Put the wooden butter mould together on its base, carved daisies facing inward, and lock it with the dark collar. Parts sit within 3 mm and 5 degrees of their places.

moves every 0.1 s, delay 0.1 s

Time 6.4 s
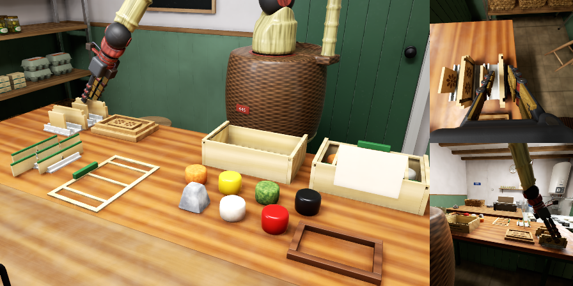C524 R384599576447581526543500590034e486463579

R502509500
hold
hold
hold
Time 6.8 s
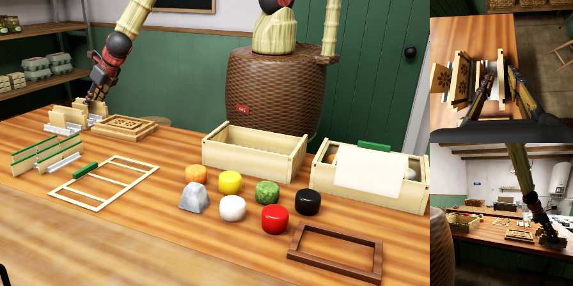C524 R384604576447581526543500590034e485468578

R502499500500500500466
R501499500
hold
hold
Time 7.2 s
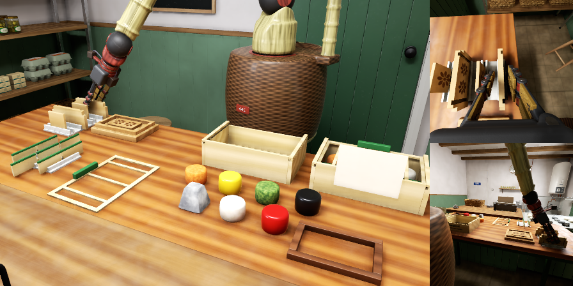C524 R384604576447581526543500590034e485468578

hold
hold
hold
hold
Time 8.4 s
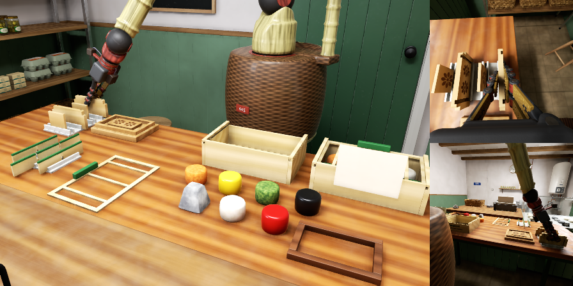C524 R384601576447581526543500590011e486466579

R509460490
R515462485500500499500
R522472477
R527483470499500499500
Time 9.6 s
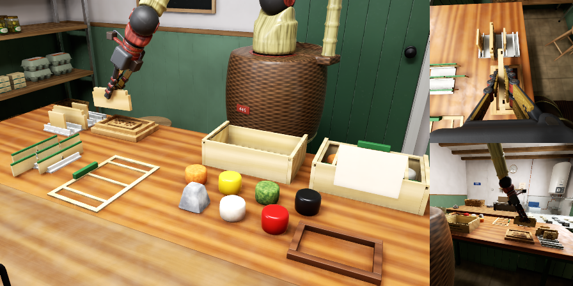C524 R415585540450583524543500590011e505447565

R510519490
R505518496
R503513500
R502507500
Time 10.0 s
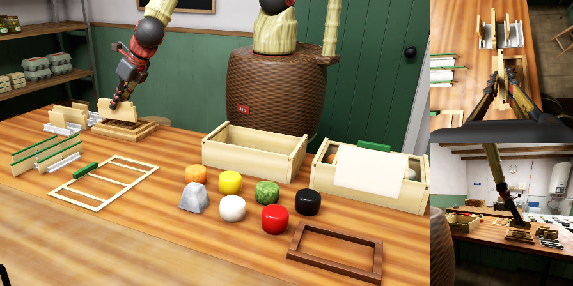C524 R419593536451584524543499590011e504452560

R501501500
hold
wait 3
R500499502
hold
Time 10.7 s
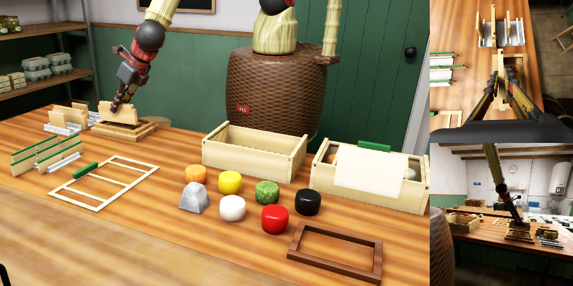C524 R419594536450584524543500590011e504454560

hold
hold
R500501500
R500503500
R501504500
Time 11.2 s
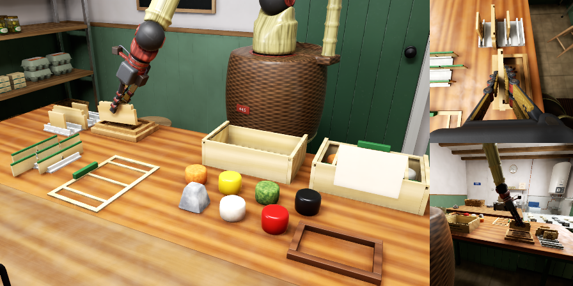C524 R419595536450584524543500590011e503454560

R501504500
R501503501
R500502501
R499500500
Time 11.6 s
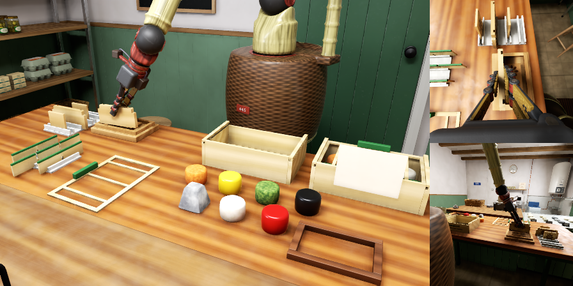C524 R419597536451584524543500590011e503456559

R498499500
R498498500
R499499501
R500500501
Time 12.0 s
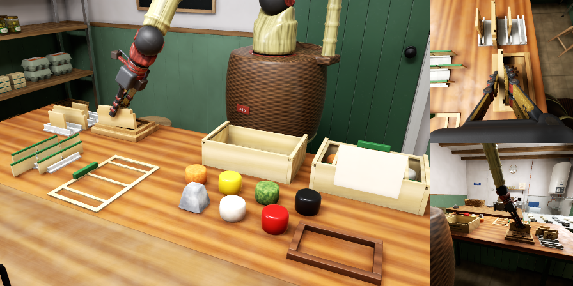C524 R418598536451584524543500590011e502456559

R500502501501500502500
R501504501
R502504500501500502500
R502503500501500503500
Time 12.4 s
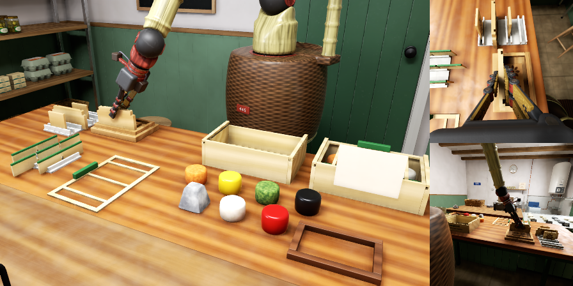C524 R418599536449583525543499590011e502458558

R503503501
hold
R501500501
R501500501500500500500
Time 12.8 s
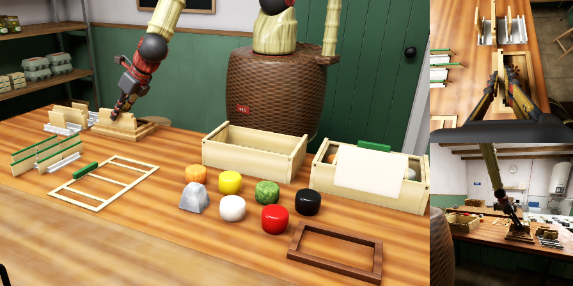C524 R418601535447581526543500590011e503460557

hold
hold
R501500501500500500523
hold
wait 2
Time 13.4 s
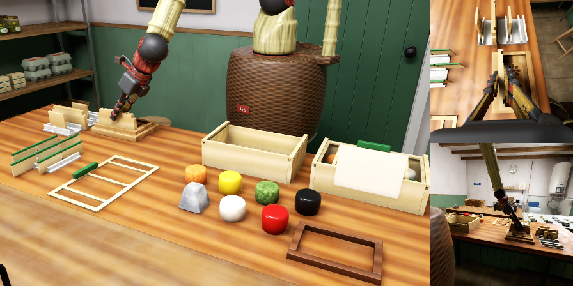C524 R418601535447581526543500590012e502460557

R500498501
hold
hold
hold
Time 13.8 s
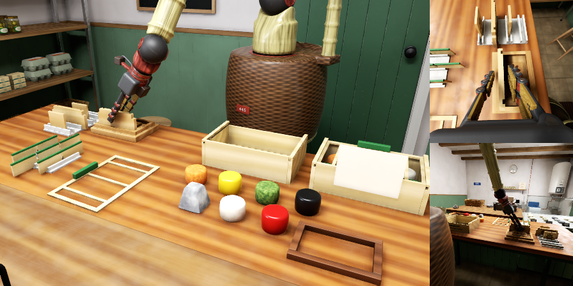C524 R418601535447581526543500590034e502460557

hold
hold
hold
hold
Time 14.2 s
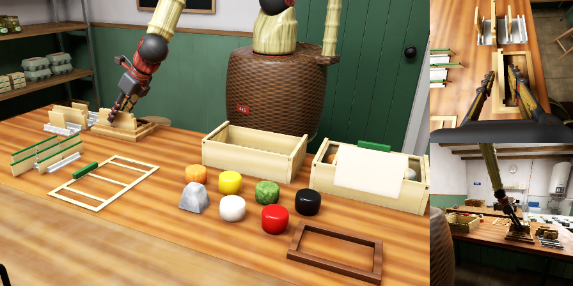C524 R418601535447581526543500590034e502460557

R497493503
R492486504
R483475507
R475468511
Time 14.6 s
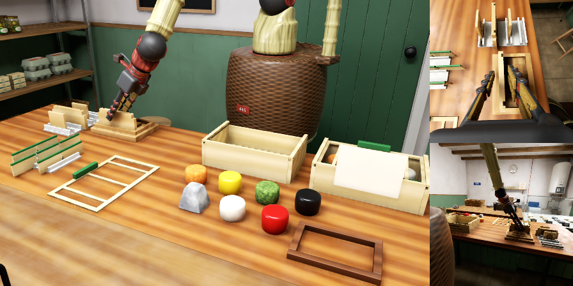C524 R417599536447581526543500590034e502459558

R465470514500500501500
R457479517
R451489520
R449495520500500501500
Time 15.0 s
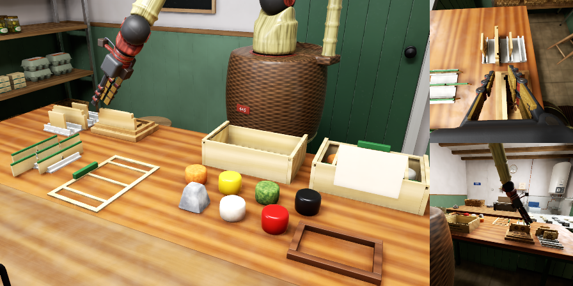C524 R403588541447581526543500590034e498454562

R451499520
R456499518
R464499515
R472500511500500502500
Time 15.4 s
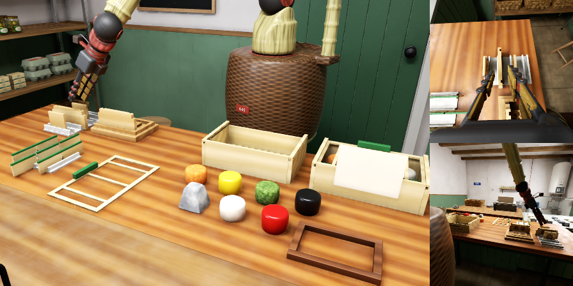C524 R382588549447581526543500590034e486458565

R483505507
R491509504
R497509501
R501506500
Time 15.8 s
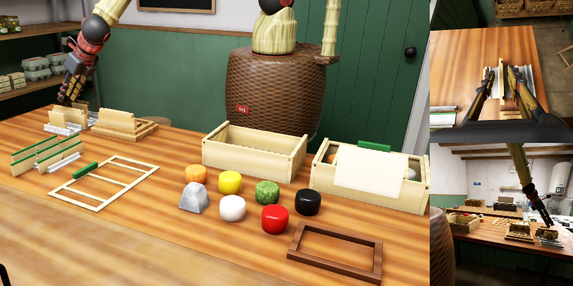C524 R372590553446580526544501590034e480463567

R502501500
R502499500
hold
hold
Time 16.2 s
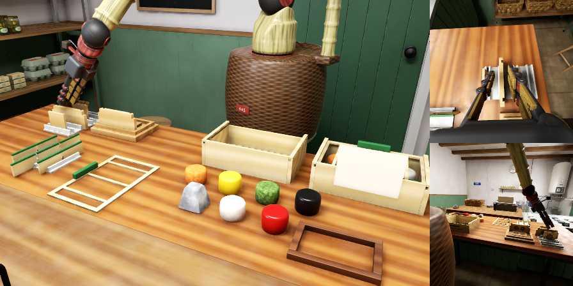C524 R372592553445580526543501590034e480464567

hold
hold
R502497499
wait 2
R502498500
hold
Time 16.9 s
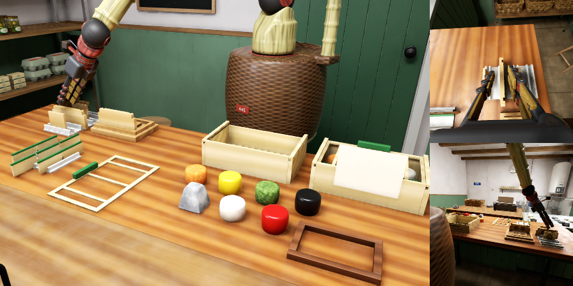C524 R372592553445580526543501590034e480464566

R502499500
R502501500
R502504500
R502511500
R502517501
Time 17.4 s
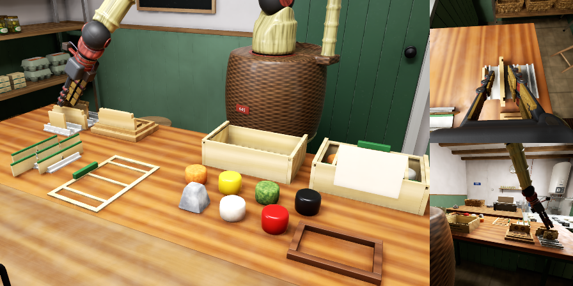C524 R372594552445580526544501590034e479465566

R502520501
R501518500
R502513500
R502507500
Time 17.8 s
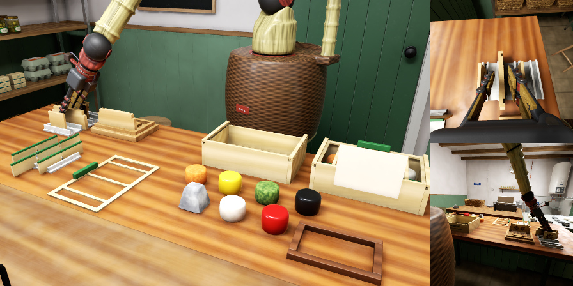C524 R372603553446580526544500590034e477471565

Re499511498
R502500500
hold
hold
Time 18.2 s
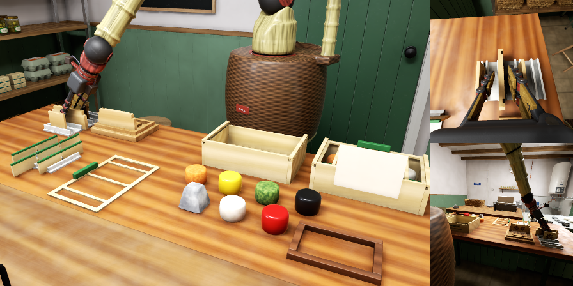C524 R372604553445580526543501590034e477473565

R501498500500500500466
hold
hold
hold
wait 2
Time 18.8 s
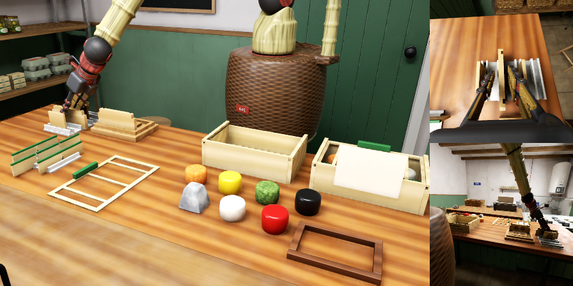C524 R372604553446580526543501590031e477474565

hold
hold
hold
hold
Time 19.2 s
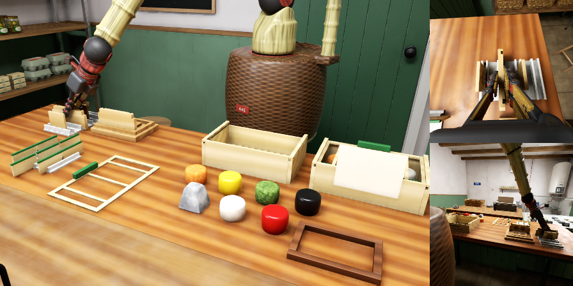C524 R372604553446580526543500590012e477474565

hold
hold
R502492500
R502484500
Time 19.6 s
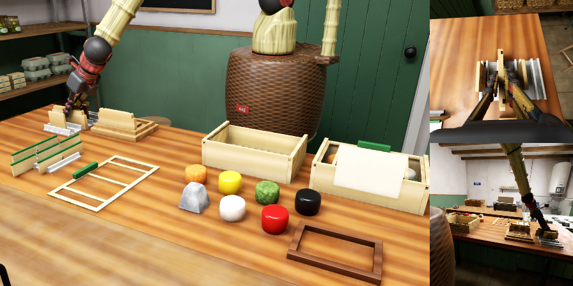C524 R372604553446580526544500590011e477474565

R502471500500501500500
R504462501500504500500
R506459501500508500500
R509463501500513500500
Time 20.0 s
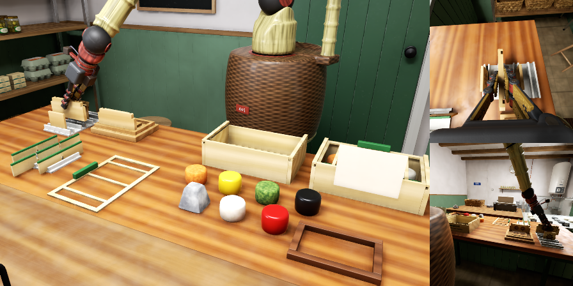C524 R373594553446580527545501589011e480466566

R512475501501519499500
R514486500501524499500
R517495500500528500500
R519497501500531500500
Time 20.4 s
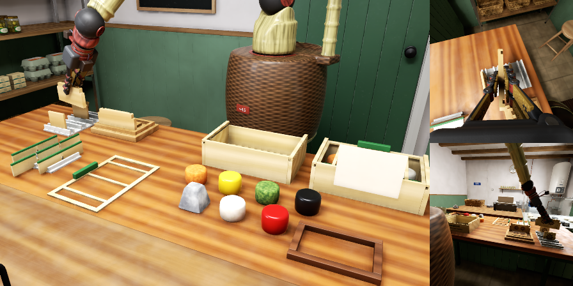C524 R377584553455580539566501575011e481462563

R520498502500532500500
R520498502500532499500
R521498502500532499500
R521498501500532500500
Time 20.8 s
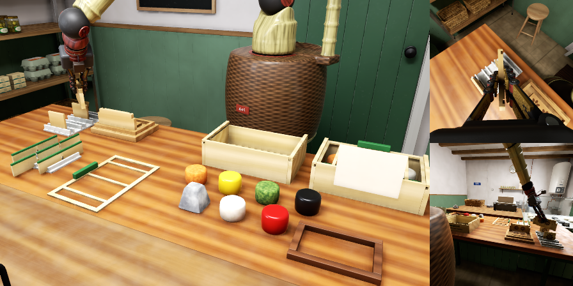C524 R384583553476580554592501539011e477467557

R520499501500532500500
R520499501500532500500
R520499501500532500500
R520498501500532500500
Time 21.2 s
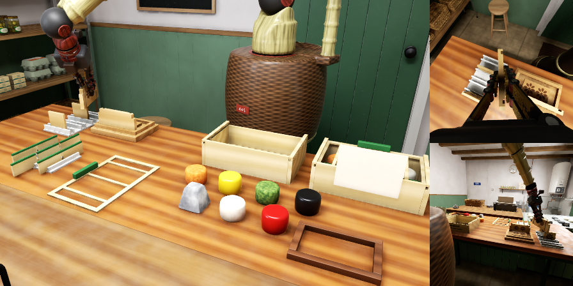C524 R392583553503581559600501494011e471474556

R521499500499532500500
R520498500499532500500
R520498500499532500500
R520498500500532500500
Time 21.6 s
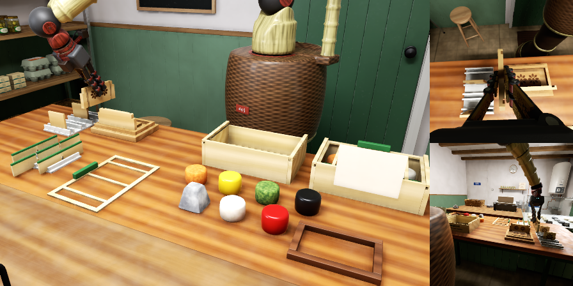C524 R400583553528582550587500451011e466478558

R521499500500532500500
R520499500500532500500
R520498500499532500500
R519498500499532500500
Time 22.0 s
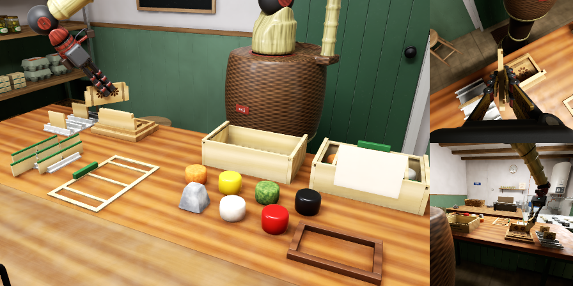C524 R408584553547582533556500417011e463478565

R519498499499532500500
R519499499500532500500
R519498500500532501500
R519499500500531501500
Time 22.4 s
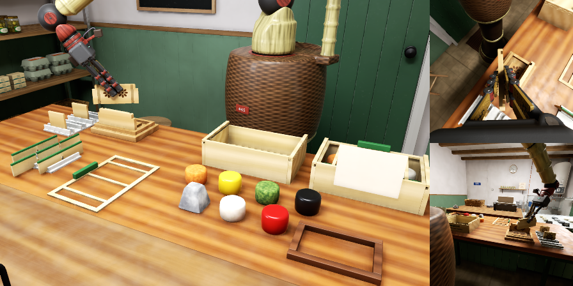C524 R415584552556582508514500401011e463473573

R518500499500529500500
R516503499500526500500
R512508499500521501500
R509514500500516501500
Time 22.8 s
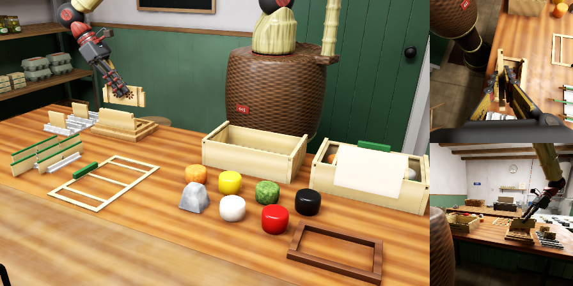C524 R422585552554583484472500404011e468465581

R506518500500510500500
R504518500500505500500
R503514500
R502507501
